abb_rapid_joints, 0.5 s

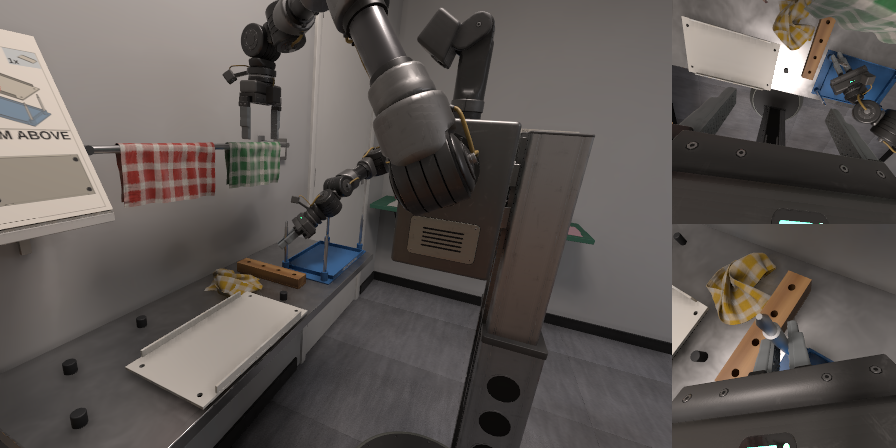R joints 82 43 -110 115 -20 -33 -81, 568 -136 102, 57 47 -67, 64 -77 0, 11. L joints 151 -8 -145 82 -29 68 -172, 526 45 460, 0 0 -100, 0 -100 0, 110. Torso joints 747. Base. Camera 10 768 487, 36 -89 -28, -92 -39 7
T_ROB_R: MoveAbsJ [81.9,42.7,-109.8,115.0,-19.9,-33.3,-81.1], vmax, fine, tool0;
T_ROB_R: g_MoveTo 11.0;
T_ROB_L: MoveAbsJ [151.2,-7.7,-144.8,81.7,-28.7,67.8,-172.3], vmax, fine, tool0;
T_ROB_L: g_MoveTo 110.0;
Set_torso [746.6];
Set_base [0.0,0.0,0.0];

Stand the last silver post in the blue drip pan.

T_ROB_R: MoveAbsJ [80.0,42.5,-110.4,113.7,-17.1,-33.4,-83.6], vmax, fine, tool0;
T_ROB_R: g_MoveTo 0.0;
T_ROB_L: MoveAbsJ [151.2,-7.7,-144.7,81.8,-28.7,67.7,-172.3], vmax, fine, tool0;
Set_torso [747.6];
